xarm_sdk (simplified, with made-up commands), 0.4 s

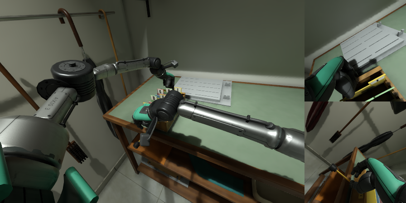R 409 310 61, 22 18 -96, -6 98 17, 14, tips 15 32 124, 24 62 126, 6 61 126, -10 40 64, -22 40 58. L 710 341 60, -7 -19 -98, -100 -6 8, 0, tips 21 -43 80, 18 -45 123, 7 -44 75, -10 -41 66, -22 -39 60. Base. Head 36 24. Camera 181 54 417, 62 54 -57, 57 -81 -14
right.set_servo_cartesian([409.2, 309.7, 61.5, 170.2, 13.2, -178.8])
right.set_gripper_position(123)
right.move_thumb(15.0, 32.5, 124.2)
right.move_index(24.0, 61.6, 125.7)
right.move_middle(6.2, 61.2, 125.6)
right.move_ring(-10.0, 40.4, 64.3)
right.move_little(-21.9, 39.6, 57.9)
left.set_servo_cartesian([709.6, 341.0, 60.1, 175.3, -10.9, -85.7])
left.set_gripper_position(0)
left.move_thumb(21.4, -43.4, 80.4)
left.move_index(17.7, -44.9, 123.4)
left.move_middle(6.6, -43.7, 74.8)
left.move_ring(-9.7, -40.6, 66.1)
left.move_little(-22.1, -38.6, 59.8)
base.move(0.0, 0.0, 0.0)
head.move(35.9, 23.9)

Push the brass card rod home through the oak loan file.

right.set_servo_cartesian([358.2, 300.6, 63.6, 172.1, 15.2, -178.4])
right.set_gripper_position(122)
right.move_thumb(15.0, 32.6, 124.2)
right.move_index(24.0, 61.9, 125.8)
right.move_middle(5.9, 61.2, 125.6)
right.move_ring(-10.0, 40.4, 66.3)
right.move_little(-20.9, 39.6, 58.9)
left.set_servo_cartesian([708.9, 340.9, 59.8, 175.4, -10.9, -85.7])
left.move_thumb(21.6, -44.1, 80.6)
left.move_index(17.5, -43.0, 122.9)
left.move_middle(6.6, -43.7, 74.7)
left.move_ring(-9.7, -40.6, 66.0)
left.move_little(-22.0, -38.5, 60.1)
